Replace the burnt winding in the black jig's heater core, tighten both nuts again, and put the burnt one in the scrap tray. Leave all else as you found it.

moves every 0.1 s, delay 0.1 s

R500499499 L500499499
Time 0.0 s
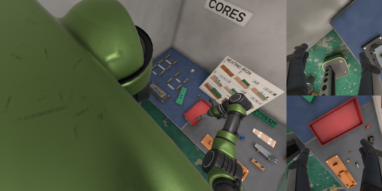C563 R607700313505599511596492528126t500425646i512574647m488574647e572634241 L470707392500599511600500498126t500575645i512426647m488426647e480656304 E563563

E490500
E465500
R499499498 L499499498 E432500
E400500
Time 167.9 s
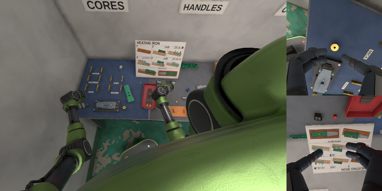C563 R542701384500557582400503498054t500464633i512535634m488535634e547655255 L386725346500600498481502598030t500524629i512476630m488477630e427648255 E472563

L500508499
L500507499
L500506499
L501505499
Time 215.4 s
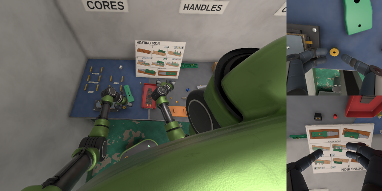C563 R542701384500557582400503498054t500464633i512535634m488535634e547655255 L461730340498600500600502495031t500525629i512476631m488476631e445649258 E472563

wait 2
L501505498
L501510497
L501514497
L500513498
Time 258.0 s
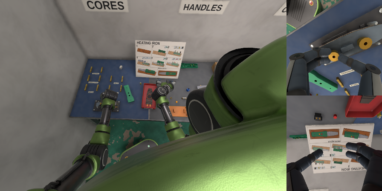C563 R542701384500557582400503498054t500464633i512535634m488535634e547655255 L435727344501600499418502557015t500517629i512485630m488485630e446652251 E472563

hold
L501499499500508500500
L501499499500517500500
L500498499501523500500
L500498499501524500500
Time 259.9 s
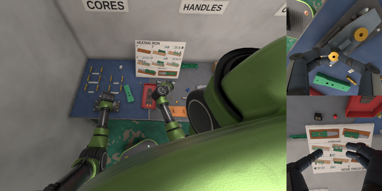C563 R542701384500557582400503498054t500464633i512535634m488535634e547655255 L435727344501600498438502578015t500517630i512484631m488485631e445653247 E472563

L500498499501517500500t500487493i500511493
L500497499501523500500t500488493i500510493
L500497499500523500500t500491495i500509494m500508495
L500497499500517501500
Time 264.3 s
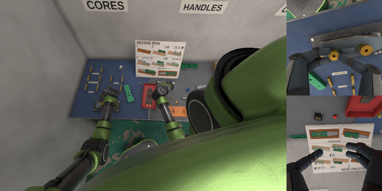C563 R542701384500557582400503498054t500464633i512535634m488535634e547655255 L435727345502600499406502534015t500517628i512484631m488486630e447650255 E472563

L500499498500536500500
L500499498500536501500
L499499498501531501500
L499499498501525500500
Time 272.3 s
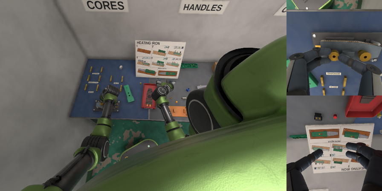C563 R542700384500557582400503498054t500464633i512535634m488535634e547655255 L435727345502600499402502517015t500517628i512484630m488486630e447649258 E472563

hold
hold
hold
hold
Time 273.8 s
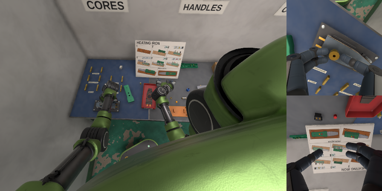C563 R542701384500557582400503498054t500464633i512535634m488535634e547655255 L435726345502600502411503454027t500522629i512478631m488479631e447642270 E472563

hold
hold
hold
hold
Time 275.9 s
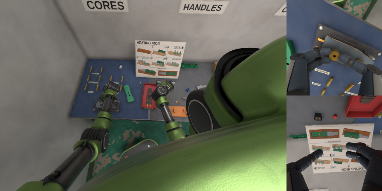C563 R542701384500557582400503498054t500464633i512535634m488535634e547655255 L435727345502600500402502478015t500518628i512485631m488487630e447645266 E472563

L500499498500516501500
hold
hold
hold
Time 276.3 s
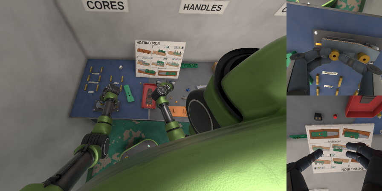C563 R542701384500557582400503498054t500464633i512535634m488535634e547655255 L435727345501600500400501501015t500518628i512485631m488487630e448647261 E472563

hold
hold
hold
hold
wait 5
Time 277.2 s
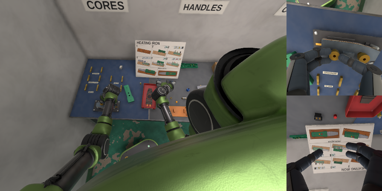C563 R542701384500557582400503498054t500464633i512535634m488535634e547655255 L435727345501600500400501502015t500518628i512485631m488487630e448647261 E472563

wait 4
Lt500488494i500513492m500510494
hold
hold
L500499498500505500500
L500499498500514500500
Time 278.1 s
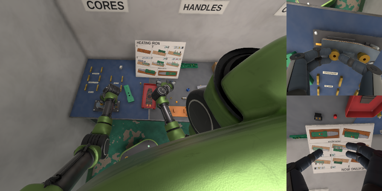C563 R542701384500557582400503498054t500464633i512535634m488535634e547655255 L435727345501600500400501502015t500518628i512485631m488487630e448647261 E472563

L499499498500528500500
L499499498500541500500
L499499498501550500500
L499499498501554500500
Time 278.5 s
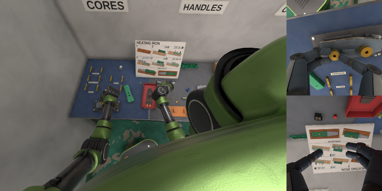C563 R542701384500557582400503498054t500464633i512535634m488535634e547655255 L435727345502600499406502535015t500518628i512485631m488487630e447649256 E472563

L499499498501553500500
L499499498501551500500
L498499499501544500500
L498499499501536500500
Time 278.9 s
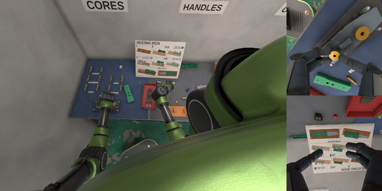C563 R542701384500557582400503498054t500464633i512535634m488535634e547655255 L435727345501600498444503582015t500518628i512485631m488488630e445653247 E472563

L498499499501524500500
hold
L498499499501505500500
Lt500489495i500515491
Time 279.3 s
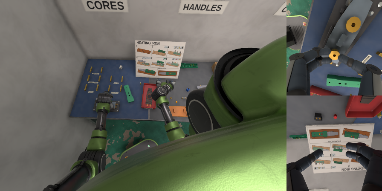C563 R541701384500557582400503498054t500464633i512535634m488535634e547655256 L435727345500600498467502594014t500517628i512484631m488488630e444654244 E472563

hold
hold
L499499499
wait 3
Lt500492497i500512494m500506496
L498499499t500497499i500504498m500502499
Lt500501500i500499500m500499500
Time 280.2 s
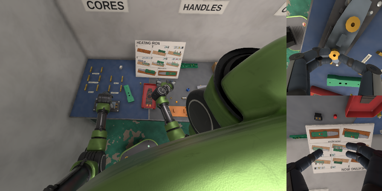C563 R541701384500557582400503498054t500464633i512535634m488535634e547655256 L435727345500600499468501595014t500517628i512484631m488488630e444654244 E472563

L498497498t500502500i500498500m500498500
L497491497501499500500t500503500i500497500m500497500
L495483495503495500500t500504500i500496500m500496500
L487477489511484502500t500512500i500488499m500483499
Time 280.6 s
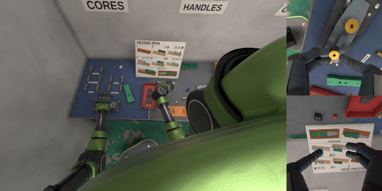C563 R542701384500557582400503498054t500464633i512535634m488535634e547655255 L435725344500600499467501595020t500520628i512481631m488485631e444654243 E472563

L478475482519471504500t500520512i500481507m500473507
L472477475525462503500t500518516i500479514m500474515
L468478473526457500500t500514513m500484513
L465479472524455496500
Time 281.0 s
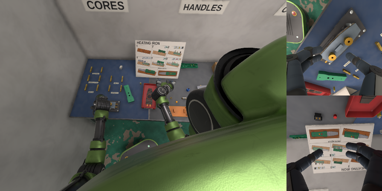C563 R542701384500557582400503498054t500464633i512535634m488535634e547655255 L428717339494598519439481577063t500539641i512461641m488459641e445656231 E472563

L463478473520453492500m500500502
L462478473515452488500
L462477474512452486500
L464479473516455487500
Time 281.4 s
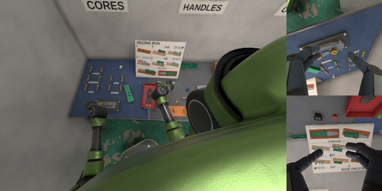C563 R542701384500557582400503498054t500464633i512535634m488535634e547655256 L415710331489593536407477529070t500544644i512457645m488457645e445657220 E472563

L468481474524459491500
L473485476533465496500
L477487479539471499500
L482490483538479501500
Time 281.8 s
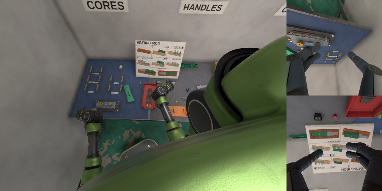C563 R542701384500557582400503498054t500464633i512535634m488535634e547655256 L404704323477581554403488478070t500544644i512457645m488457645e446657213 E472563

L488493488532486501500
L493496493520492501500
hold
L499499499504499500500
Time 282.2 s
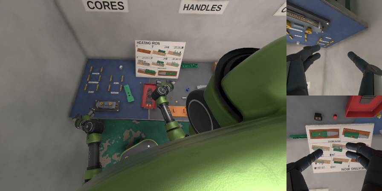C563 R542700384500557582400503498054t500464633i512535634m488535634e547655256 L399701320466559573408497460070t500544644i512457645m488457645e448655202 E472563

hold
hold
hold
hold
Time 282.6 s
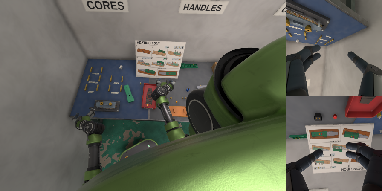C563 R542701384500557582400503498054t500464633i512535634m488535634e547655256 L399701320466557575409498460070t500544644i512457645m488457645e448655201 E472563

hold
hold
hold
hold
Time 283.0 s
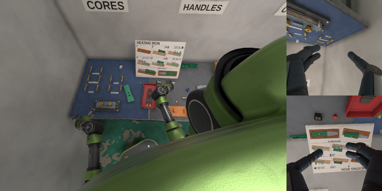C563 R542701384500557582400503498054t500464633i512535634m488535634e547655256 L399701320466557575409498460070t500544644i512457645m488457645e448655201 E472563

hold
hold
hold
hold
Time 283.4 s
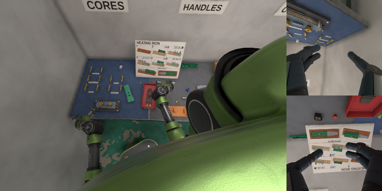C563 R542701384500557582400503498054t500464633i512535634m488535634e547655256 L399701320466557575409498460070t500544644i512457645m488457645e448655201 E472563

done
